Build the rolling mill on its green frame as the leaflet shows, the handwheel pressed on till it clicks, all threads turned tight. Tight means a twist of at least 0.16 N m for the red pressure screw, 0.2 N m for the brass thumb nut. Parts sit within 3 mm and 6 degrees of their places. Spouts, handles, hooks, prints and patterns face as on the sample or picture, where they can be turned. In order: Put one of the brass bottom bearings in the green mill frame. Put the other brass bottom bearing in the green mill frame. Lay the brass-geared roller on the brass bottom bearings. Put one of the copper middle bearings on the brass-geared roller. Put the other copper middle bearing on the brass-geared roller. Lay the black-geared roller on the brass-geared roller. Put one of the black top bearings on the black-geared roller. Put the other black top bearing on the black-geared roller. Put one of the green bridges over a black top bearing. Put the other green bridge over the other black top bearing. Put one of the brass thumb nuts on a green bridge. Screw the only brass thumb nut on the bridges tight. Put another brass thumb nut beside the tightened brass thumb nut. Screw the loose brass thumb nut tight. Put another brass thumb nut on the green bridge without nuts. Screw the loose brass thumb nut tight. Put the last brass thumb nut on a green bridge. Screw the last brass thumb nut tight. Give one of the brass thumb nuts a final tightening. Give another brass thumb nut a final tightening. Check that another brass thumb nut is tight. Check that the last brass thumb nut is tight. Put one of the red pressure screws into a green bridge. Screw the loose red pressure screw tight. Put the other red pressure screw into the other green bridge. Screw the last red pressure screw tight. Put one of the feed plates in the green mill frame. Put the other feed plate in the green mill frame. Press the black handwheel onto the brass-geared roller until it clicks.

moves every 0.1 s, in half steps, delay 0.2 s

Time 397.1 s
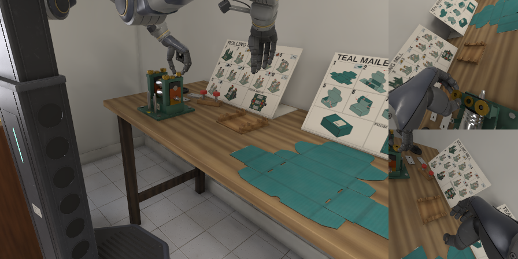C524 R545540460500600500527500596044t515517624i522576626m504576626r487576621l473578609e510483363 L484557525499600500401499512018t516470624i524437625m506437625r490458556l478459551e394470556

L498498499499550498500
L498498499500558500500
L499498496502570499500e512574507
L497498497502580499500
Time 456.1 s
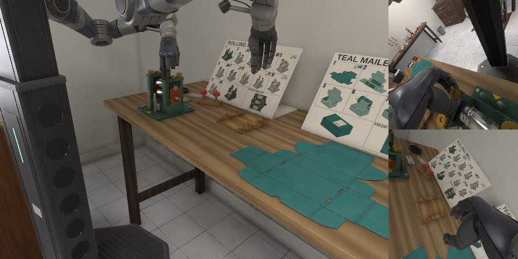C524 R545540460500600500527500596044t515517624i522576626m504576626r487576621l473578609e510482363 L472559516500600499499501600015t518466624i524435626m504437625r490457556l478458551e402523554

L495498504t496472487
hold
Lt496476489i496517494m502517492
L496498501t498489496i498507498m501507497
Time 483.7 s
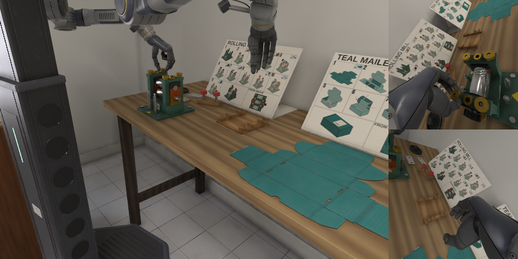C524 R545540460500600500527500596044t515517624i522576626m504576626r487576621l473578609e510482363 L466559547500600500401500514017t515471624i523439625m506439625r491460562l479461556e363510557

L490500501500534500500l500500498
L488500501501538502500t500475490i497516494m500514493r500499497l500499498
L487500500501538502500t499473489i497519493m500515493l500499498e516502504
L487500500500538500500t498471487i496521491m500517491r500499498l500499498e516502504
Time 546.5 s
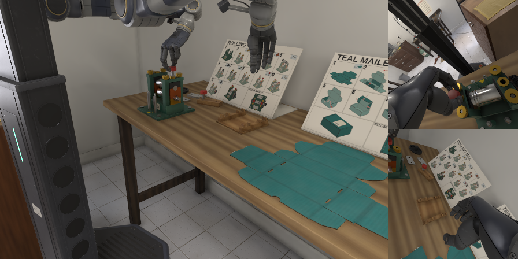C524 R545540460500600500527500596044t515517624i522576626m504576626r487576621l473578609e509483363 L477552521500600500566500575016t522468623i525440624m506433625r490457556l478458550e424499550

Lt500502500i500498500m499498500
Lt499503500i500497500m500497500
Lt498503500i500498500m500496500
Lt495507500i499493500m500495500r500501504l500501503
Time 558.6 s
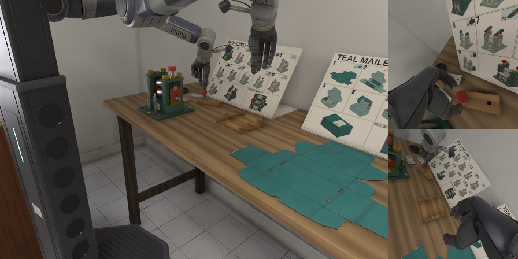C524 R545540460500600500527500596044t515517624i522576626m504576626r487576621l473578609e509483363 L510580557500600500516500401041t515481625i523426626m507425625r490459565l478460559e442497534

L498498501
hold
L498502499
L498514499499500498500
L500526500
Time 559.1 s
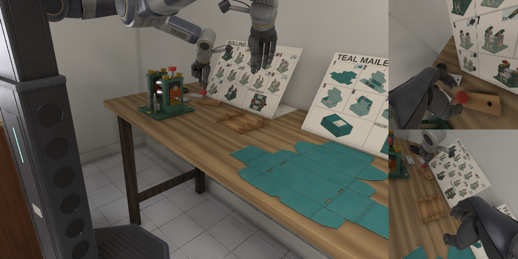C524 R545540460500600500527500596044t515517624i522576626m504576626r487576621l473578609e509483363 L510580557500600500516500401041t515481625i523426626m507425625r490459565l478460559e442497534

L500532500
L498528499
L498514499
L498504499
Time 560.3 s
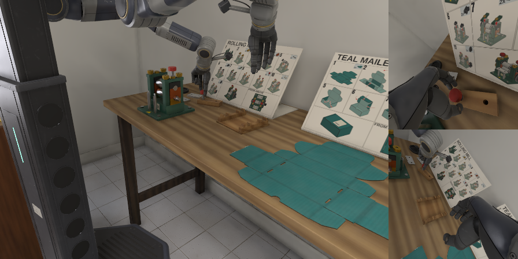C524 R545540460500600500527500596044t515517624i522576626m504576626r487576621l473578609e509483363 L511587557500600500516500401041t515481625i523426626m507425625r490459565l478460559e443502532

Lt500498500i500502500m500501500
Lt500494500i500506500m500505500
Li500506500
Lt500495500i500506500m500505500
Lt500495500i500507500m500505500
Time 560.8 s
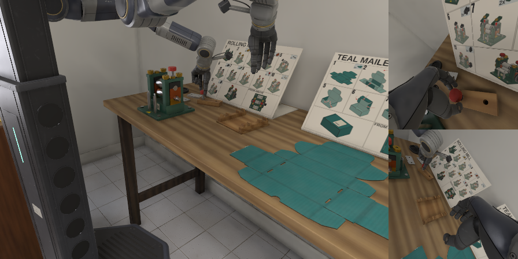C524 R545540460500600500527500596044t515517624i522576626m504576626r487576621l473578609e509483363 L511587557500600500516500401032t515477625i523431626m507429625r490459565l478460559e443502533

Lt500495500i500507500m500505500
Lt500500499i500502499m500505500
Lt501494498i500504498m500502499
Lt501486497i499506498m500503498r500500498l501500498
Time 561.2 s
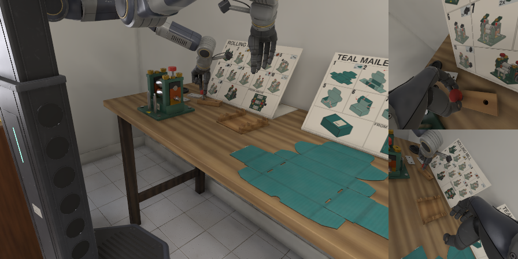C524 R545540460500600500527500596044t515517624i522576626m504576626r487576621l473578609e509483363 L511586557500600500516500401026t515476625i524435626m507434626r490459565l478460559e443502533

Lt502482496i499507498m499505498r500500497
Lt501486497m499504498l501500497
L498488501m500506498r500500497
L498470501r500500497l500500498
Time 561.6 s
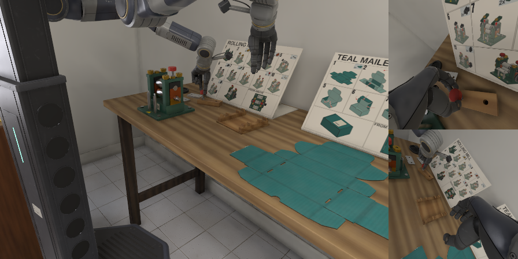C524 R545540460500600500527500596044t515517624i522576626m504576626r487576621l473578609e509483363 L511587557500600500516500401024t515473624i524435626m506433625r490459563l479460557e443502532

L491446498t502487497l500500498e491460513
L484426494i499508498r500500497l500500498e483446520
L469416493t502486496l500499498e474436526
L450418488498498501500t502485496i498509498m499507498r500499497l500499498e460432533
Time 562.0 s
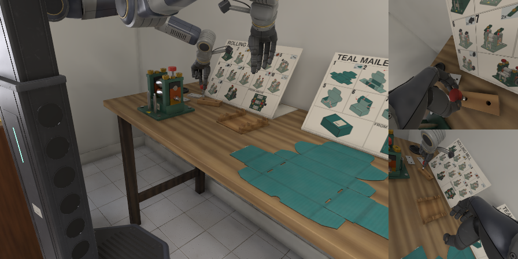C524 R545540460500600500527500596044t515517624i522576626m504576626r487576621l473578609e509483363 L510576556500600500516500401024t515473624i524435625m507433625r490460560l479460554e441494536

L437424483498496501500t502483495i498510497m499508497l500499498e453434533
L429430479e450434527
L424434477500496500500r499499499l500499499
L420438476
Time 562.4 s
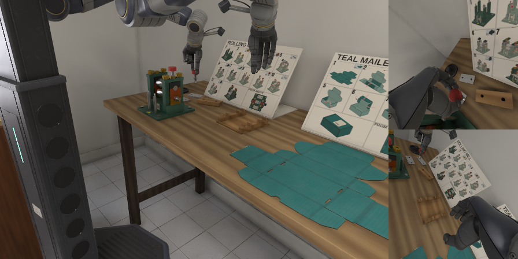C524 R545540460500600500527500596044t515517624i522576626m504576626r487576621l473578609e509483363 L497559553501600500517500402023t515473624i524436626m506434625r490459557l478459552e430479543

L418440476499496502500
L418442476499496502500e438468523
L418444476e434478524
L418448476500496500500e433496528
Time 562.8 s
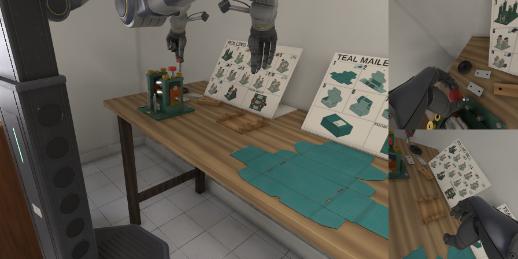C524 R545540460500600500527500596044t515517624i522576626m504576626r487576621l473578609e509483363 L480546548500600500520500402023t515473624i524436626m506434625r490458556l478458551e417468548

L418468476e441508526
L422500477498496501500
L445526483
L474536491
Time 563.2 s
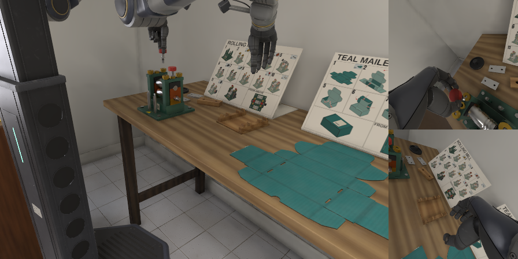C524 R545540460500600500527500596044t515517624i522576626m504576626r487576621l473578609e510483363 L465539544501600501522500402023t515473624i524436626m506434625r490458556l478458551e406467552

L493530496
hold
L498502501
hold
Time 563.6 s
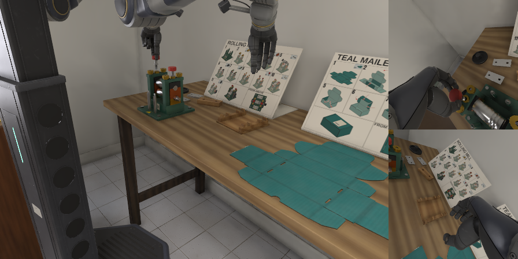C524 R545540460500600500527500596044t515517624i522576626m504576626r487576621l473578609e510483363 L460546542500600500523500403023t515473624i524436626m506434625r490458556l478458551e403471554

hold
hold
L498500501
L498502501
L498510501502498499500
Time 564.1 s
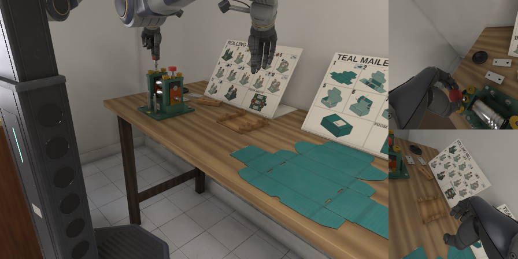C524 R545540460500600500527500596044t515517624i522576626m504576626r487576621l473578609e510483363 L460546542500600500523500403023t515473624i524436626m506434625r490458556l478458551e403471554

L498516499
L498512499500500500500
hold
hold
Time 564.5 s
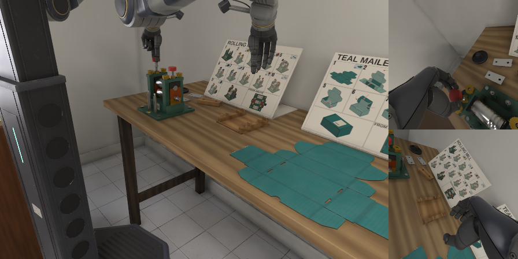C524 R545540460500600500527500596044t515517624i522576626m504576626r487576621l473578609e510483363 L460548542500600500524500403023t515473624i524436626m506434625r490458556l478458551e404472555

hold
L498504499
L498510499t502484496m501506498r500499499
L498510501500504500500
L496508501500510500500
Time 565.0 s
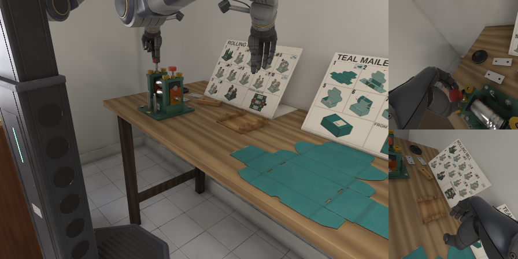C524 R545540460500600500527500596044t515517624i522576626m504576626r487576621l473578609e510483363 L460549542500600500523500403023t515473624i524436626m506434625r490458556l478458551e404473555

L496506499500520500500e486492502
L498504499500536500500t502485496i498508498
L498504501500564500500
L496504501500590500500e407508517
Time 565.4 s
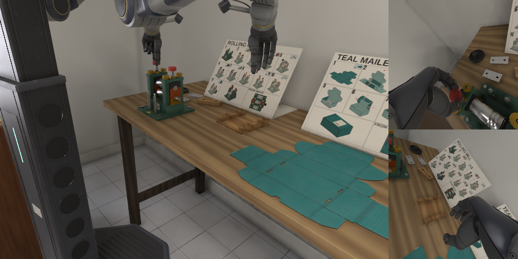C524 R545540460500600500527500596044t515517624i522576626m504576626r487576621l473578609e510483363 L460551542500600500512500401023t515473624i524436625m507434625r490457556l478458551e401472555

L496504499500602500500m499505498e377534522
L496504499498604501500e370548511
L496504501500600500500e373558502
L496504501499594498500
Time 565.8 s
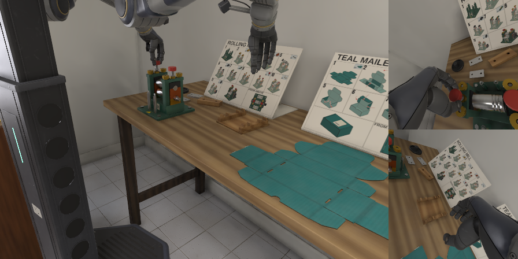C524 R545540460500600500527500596044t515517624i522576626m504576626r487576621l473578609e510483363 L460551542499600500448500415024t515474624i523436626m506434625r490457556l478458551e378477559

L496504501499584498500e416534485
L498504501500574500500e445532489
L499504502500570500500t499485496
L499502502499568498500
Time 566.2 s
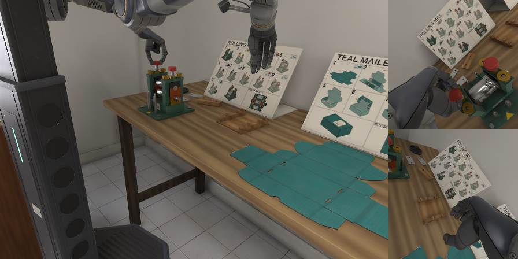C524 R545540460500600500527500596044t515517624i522576626m504576626r487576621l473578609e510483363 L460551542499600500406499465024t516474624i523435626m506434624r490457556l478458551e360485557

L499502502499568498500
L499502502499568498500e501572504
L499502502499576498500
L499504502500588500500
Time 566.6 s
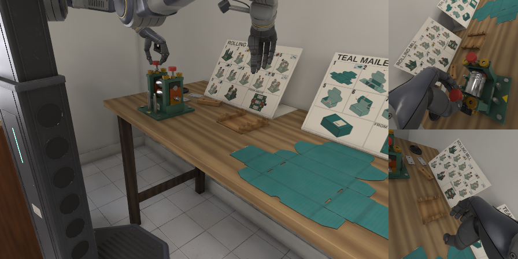C524 R545540460500600500527500596044t515517624i522576626m504576626r487576621l473578609e510483363 L459551542499600500400499509024t516474624i523436626m506434624r490457556l478458551e357490556

L501502502502598499500e568540517
L501502502500602500500
L501502502500604500500t498485496m501504499e594510516
L501502502500606500500
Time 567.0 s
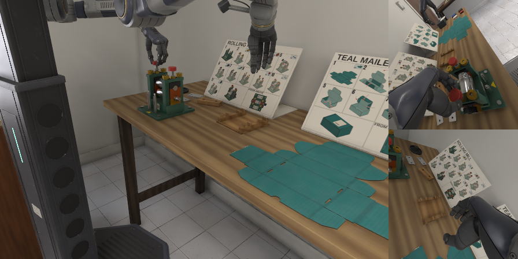C524 R545540460500600500527500596044t515517624i522576626m504576626r487576621l473578609e510483363 L459551542500600501432499573024t516473624i523435626m506434624r490457556l478458551e370504560

L501502502500606500500e606490504
L502502501500606500500e601480497
L502502499500598500500e594458493
Re499502498 L502502499500580500500e574442490
